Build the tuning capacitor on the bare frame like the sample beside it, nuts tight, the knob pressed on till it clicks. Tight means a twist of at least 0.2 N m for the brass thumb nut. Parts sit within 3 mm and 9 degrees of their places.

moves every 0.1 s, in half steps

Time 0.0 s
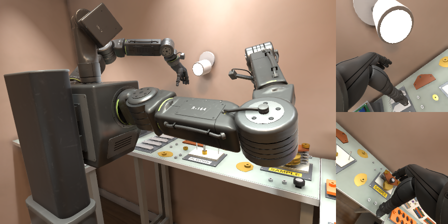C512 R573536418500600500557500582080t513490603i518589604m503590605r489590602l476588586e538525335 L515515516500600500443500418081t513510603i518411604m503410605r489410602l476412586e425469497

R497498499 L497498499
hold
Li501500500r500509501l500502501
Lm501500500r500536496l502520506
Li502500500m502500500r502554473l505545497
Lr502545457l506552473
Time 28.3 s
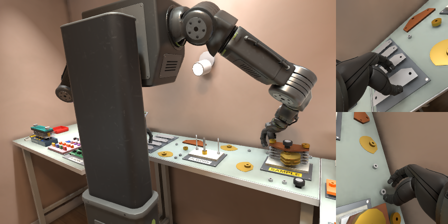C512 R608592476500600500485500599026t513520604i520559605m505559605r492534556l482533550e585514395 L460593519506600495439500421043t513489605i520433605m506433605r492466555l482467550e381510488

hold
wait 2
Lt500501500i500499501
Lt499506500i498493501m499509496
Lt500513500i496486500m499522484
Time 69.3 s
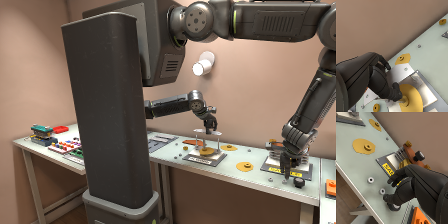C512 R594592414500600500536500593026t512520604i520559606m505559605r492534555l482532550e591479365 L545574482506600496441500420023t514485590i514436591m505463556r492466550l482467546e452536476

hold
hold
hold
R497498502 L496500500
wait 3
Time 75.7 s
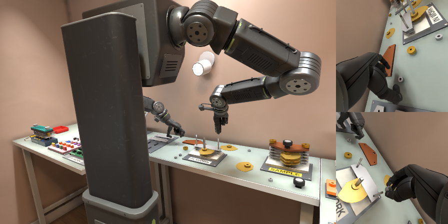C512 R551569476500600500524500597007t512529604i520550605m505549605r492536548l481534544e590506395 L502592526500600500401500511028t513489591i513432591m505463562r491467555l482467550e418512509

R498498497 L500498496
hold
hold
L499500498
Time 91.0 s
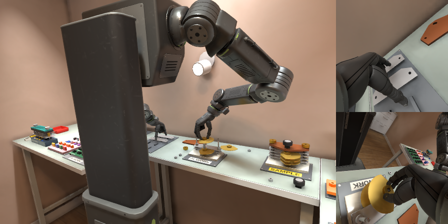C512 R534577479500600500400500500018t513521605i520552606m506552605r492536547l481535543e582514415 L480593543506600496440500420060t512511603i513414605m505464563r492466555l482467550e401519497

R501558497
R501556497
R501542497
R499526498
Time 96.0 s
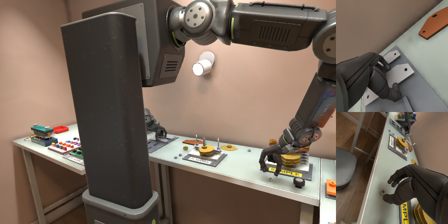C512 R584592419500600500448500585026t513520605i520559605m506559605r492533555l482533550e590485364 L481600543506600496441500419023t513486591i514437591m505462553r491465547l482465543e405522495

hold
hold
R500510500 L497494499
R500520500 L499484498
R497526499 L501464497
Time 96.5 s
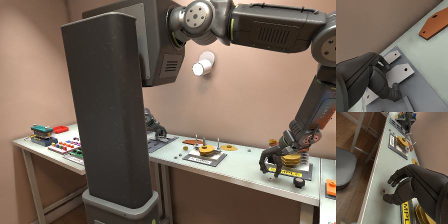C512 R584594420500600500448500585026t513520605i520559605m506559605r492533555l482533550e590486364 L481599543506600495441500419023t513486591i514437592m505462553r491465547l482465543e404522495

R499526498 L504444495
R496522498 L512422485
R499520498t500504500i500497500m500497500 L521412477
R499514498t500506500i500491500m500492500 L538412462e492482514
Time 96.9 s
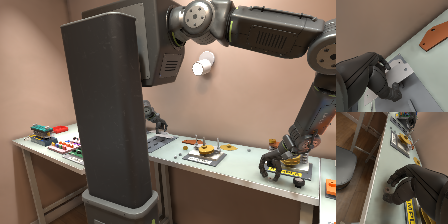C512 R584598419500600500448500585025t513520605i520559605m506558605r492533555l482533550e588491364 L483589541506600496441500419023t513486591i514437592m505462553r491465547l482465543e401519497

R499510498t500506500i500489500m500490500 L553420448
Rt500506500i500494500m500495500 L568436432
Rt500506500i500496500m500496500 L580450420
Rt500503499i500498499m500499499 L592464409
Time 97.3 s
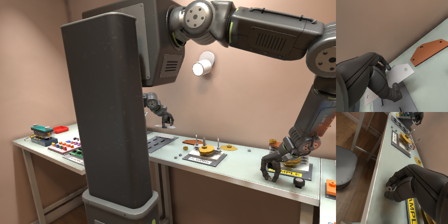C512 R584599419500600500448500585010t513527605i520550606m506550606r492533555l482533550e588492364 L495576530506600496441500419023t513486591i514437592m505462553r491465547l482465543e403519498

Rt501506497i499495498m500497498r500501499l500500499 L603474400
Rt501507497m499497498r500500497l500500498 L609482394e593548479
Rt501508498i499495499m499496499 L611486391
Rr500500498l501500498 L611486391
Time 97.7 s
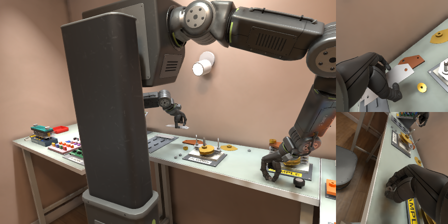C512 R584599419500600500448500585007t513528604i520548605m505549605r492533553l482533548e588492364 L513574513506600496441500419023t513486591i514437592m505462553r491465547l482465543e417527494

Rr500500498l501500498 L611486391
Rt500507498r500500498 L611486391e616530458
Rr500500498l500500498 L609486392e618522455
Rt500508497r500500498l500500498 L604490395e614514452
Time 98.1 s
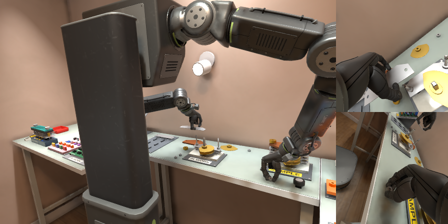C512 R584599419500600500448500585007t512529604i520548606m505548605r492533551l483533546e588492364 L532572495506600496441500419023t513486591i514437592m505462553r491465547l482465543e436533487

Ri499495498r500500498 L597496402
Rm500496498r500501498l500501498 L574506423
Rt501508498 L552514447
L526514470
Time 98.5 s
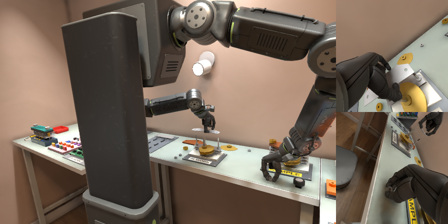C512 R584599419500600500448500585007t512528604i520547605m505548605r492534548l482534544e588492364 L544573483506600496441500419023t513486591i514437592m505462553r491465547l482465543e451534480

Rr499501499l500501499 L510508486499502498500
Rt501509497
hold
Rt501510497i499495498r500501499l500501499 L497500499
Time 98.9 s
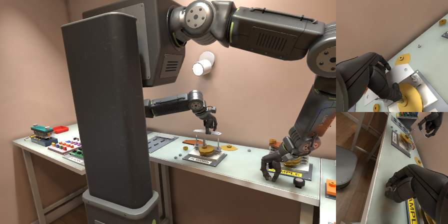C512 R584599419500600500448500585006t512529604i520548605m505548605r491535548l482535543e588492364 L545574482506600495440500420023t513486591i514437592m505462553r491465547l482465543e453535478

hold
L496502500499498498500
L494506501497498495500
L492512503496496493500
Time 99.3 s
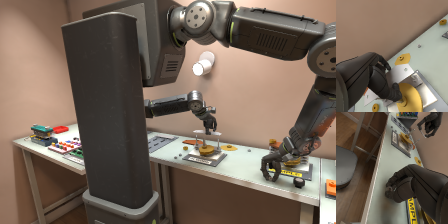C512 R584599419500600500448500585006t512529604i520547605m505548605r492536547l482535542e588492364 L545574482507600495441500419023t513486591i514437592m505462553r491465547l482465543e452535478

L494516501
L496518500
L497516499
L497516499
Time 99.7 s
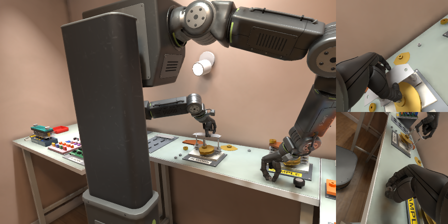C512 R584599419500600500448500585006t512529604i520547605m505548605r492536547l482535542e588492364 L544577482509599493442500419023t513486591i514437592m505462553r491465547l482465543e451536478

L497514499
L497516499501500502500
L497518499502500503500
L497520499503500505500
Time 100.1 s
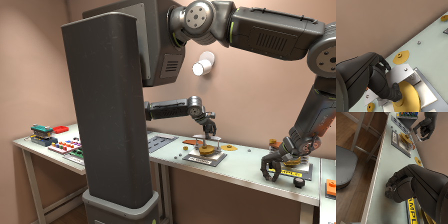C512 R584599419500600500448500585006t512529604i520547605m505548605r492536547l482535542e588492364 L544580482508599494442500419023t513486591i514437592m505462553r491465547l482465543e451536477

L497522499505500504500
L497526499
L497530499
L497534499
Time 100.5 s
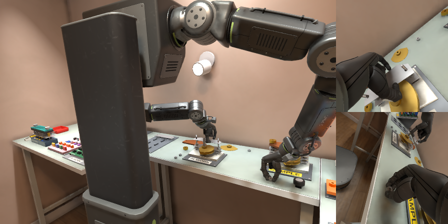C512 R584599419500600500448500585006t512529604i520547605m505548605r492536547l482535542e588492364 L544584482507600496442500419023t513486591i514437592m505462553r491465547l482465543e452536476

L497532499
L497528499e506498499
L497520499
L497510499500500500500
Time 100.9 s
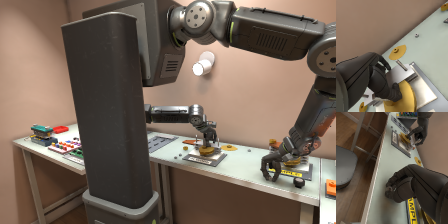C512 R584599419500600500448500585006t512529604i520547605m505548605r492536547l482535542e588492364 L544589482507600496442500419023t513486591i514437592m505462553r491465547l482465543e452536475

L497504499
hold
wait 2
R498486501 Lt500496499i501504499r500499500
R498470504500502500500 Lt500499500i500501500r500499500
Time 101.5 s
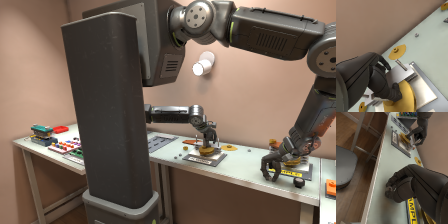C512 R584599419500600500448500585006t512529604i520547605m505548605r492536547l482535542e588492364 L544590482506600496442500419023t513486591i514437592m505462553r491465547l482465543e452536475

R489448516 L497498499t500501500i500499500r500501500
R478432533500504500500 L497494499t499502500i499498500r500501500
R462428559500504500500 L497482499t499503500i500497500
R447430585498506501500 L497466499t498504501i499495500m500500502r500500501l500500501
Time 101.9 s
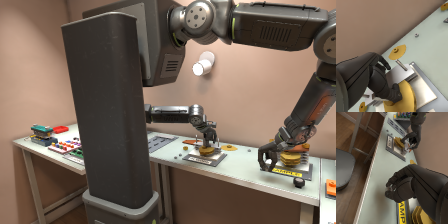C512 R582590424500600500450500586006t512529604i520547605m505548605r492536547l482535542e591484365 L544589482506600496442500419026t513487591i513435592m505462553r491465547l482465543e452536475

R435438604498506501500t500509498i498494498 L497442499t500503500m500500505r500501503
R430444614501508502500 L497424499m500501506l500502504
R425452622501508502500 L486424500500508500500m500501506r500501505l500501503
R425456625502510499500 L470438497501516502500m500500504r500500504l501502503
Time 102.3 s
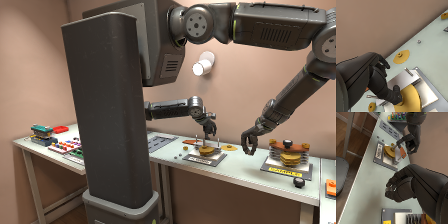C512 R571580441499600500452500588007t512528605i519547605m505548605r492536547l482535542e593485370 L544579482507600496441500419030t513490591i513431592m505463559r491466551l482467546e451535477

R424458628502510499500 L437464497503534501500m500500503l501501503e431494548
R426458627501512497500 L405490498506552501500t500499500i500501500m500500502r500500503l501500503e395488563
R428460623502510499500 L381510499507570503500t500497500i500502500m500500501r500500502
R432462613502510499500 L371524498507582503500t500499500i500501500
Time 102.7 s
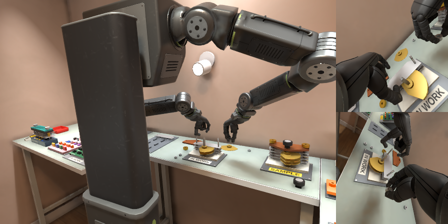C512 R559574462500600499457500590007t511528605i519547605m505548605r492536547l482535542e591498379 L532575482505600497423502436029t513489591i513432592m505463562r492467555l482467549e437534486

R444470592 L369534497505588504500l500500501
R458476569 L369542494505590504500
R475486539 L376552495505586504500
L386562496502578503500e425428557
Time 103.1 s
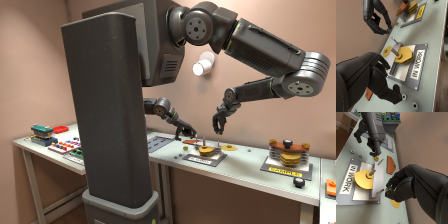C512 R551570476500600500460500592007t511528605i519547605m505548605r492536547l482535542e589507388 L511581482502600500402502481028t513489591i513432592m505463562r492466555l482467550e415525497

L415564499501560502500e459444544
L443560500499542503500e487464532
L472542501499524503500
L488522500
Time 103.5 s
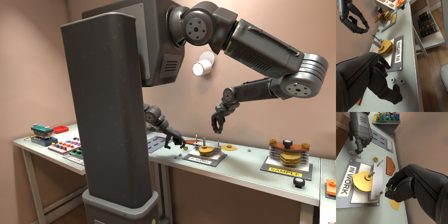C512 R551570476500600500460500591007t511528605i519547605m505548605r492536547l482535542e588507389 L500591482500600500400500509028t513489591i513432592m505463562r492466555l482467550e410518502

hold
hold
hold
Rt502510497 Li500499501m500500501
Lt501503505i501495506m500499506
